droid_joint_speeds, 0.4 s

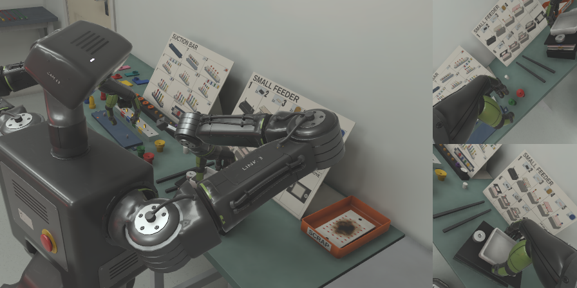R joints 114 22 -105 128 65 -78 103, 394 -11 918, 2 1 -100, 99 12 2, 71, tips 15 1 125, 20 88 125, 4 88 125, -12 87 122, -28 85 109. L joints 102 91 -83 126 94 -69 11, 380 331 965, 0 0 -100, -90 43 0, 40, tips 15 -19 124, 24 -74 125, 7 -74 125, -10 -40 66, -21 -39 60. Torso joints 319. Base. Camera -315 -624 1563, 66 56 -50, 67 -74 5

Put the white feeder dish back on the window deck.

[-0.01, -0.01, 0.01, -0.04, 0.00, 0.00, -0.02, 0.41, 0.000, 0.000, 0.000, 0.000, 0.000, 0.000, 0.000, 0.000, 0.000, 0.000, 0.000, 0.000, 0.000, 0.000, 0.000, 0.00, 0.00, 0.00, 0.00, 0.00, 0.00, 0.00, 0.58, 0.000, 0.000, 0.000, 0.000, 0.000, 0.000, 0.000, 0.000, 0.000, 0.000, 0.000, 0.000, 0.000, 0.000, 0.000, 0.000, 0.000, 0.000, 0.000]
